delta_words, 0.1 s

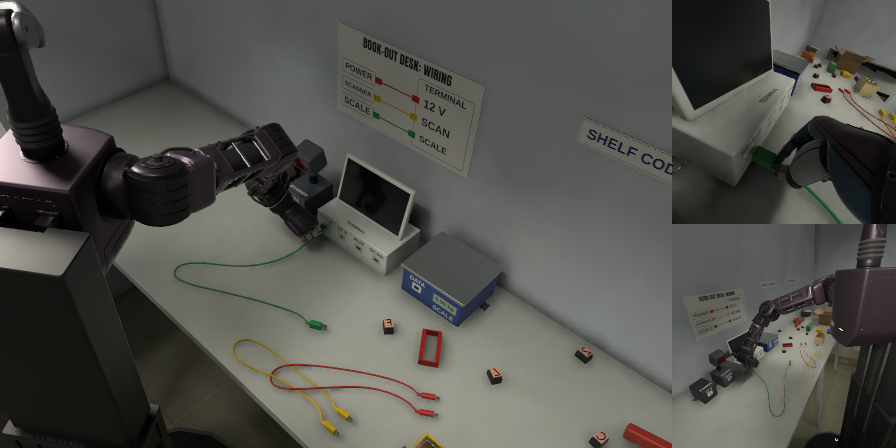R -41 1094 1159, 28 91 29, 70 1 -71, 0, tips 12 33 104, 15 46 105, 5 36 60, -9 34 53, -18 33 48. Base. Camera 1139, 1 68 74, 100 -1 0

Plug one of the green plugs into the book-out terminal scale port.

R right 4 up 1 away 6 cw 1t503520491i503479489m500500497r500500498l501501498
